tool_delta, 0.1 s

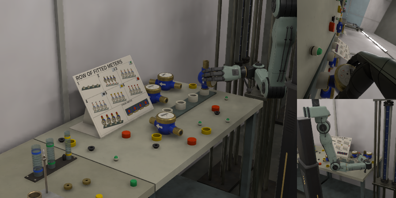R 337 840 2434, -84 31 44, -53 -35 -77, 104, tips 19 -5 149, 28 118 150, 5 117 150, -16 118 145. Base. Camera 941, 0 37 93, 100 0 0

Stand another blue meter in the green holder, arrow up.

R501501487500500500501t500500501i500499500m500500500r500500500 B500500500
